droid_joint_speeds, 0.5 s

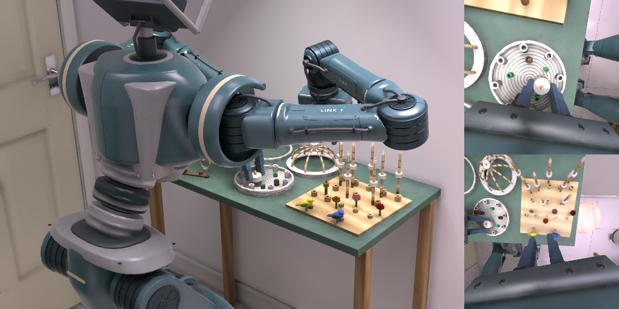R joints 102 68 -86 136 -87 89 -126, 351 -225 206, 22 6 -97, 26 -97 0, 23. L joints 92 25 -111 113 86 -57 -10, 360 10 41, -3 -25 -97, -99 13 0, 31. Torso joints 245. Base. Camera -906 -1119 864, 66 63 -41, 68 -73 -4

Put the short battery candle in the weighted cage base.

[0.00, 0.00, 0.00, 0.00, 0.00, 0.00, 0.00, 0.80, -0.02, 0.00, -0.01, -0.01, -0.02, 0.02, -0.01, 0.72, 0.000, 0.000, 0.000, 0.000]
